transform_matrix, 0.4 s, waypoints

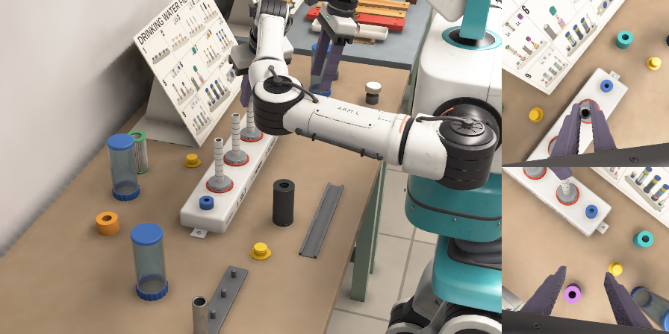R 402 -305 999, 18 11 -98, 51 -86 0, 67. L 528 -152 998, 27 -26 -93, -70 -72 0, 17. Base. Camera 51 1238 1807, 27 -78 -56, -95 -32 0
right matrix: 0.840 0.512 0.181 0.402 0.501 -0.859 0.105 -0.305 0.210 0.003 -0.978 0.999; gripper: 0.067
left matrix: 0.666 -0.697 0.265 0.528 -0.647 -0.717 -0.261 -0.152 0.372 0.002 -0.928 0.998; gripper: 0.017
base: 0.000 0.000 0.000

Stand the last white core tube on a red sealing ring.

left matrix: 0.666 -0.697 0.266 0.528 -0.646 -0.717 -0.261 -0.152 0.373 0.002 -0.928 0.998; gripper: 0.030
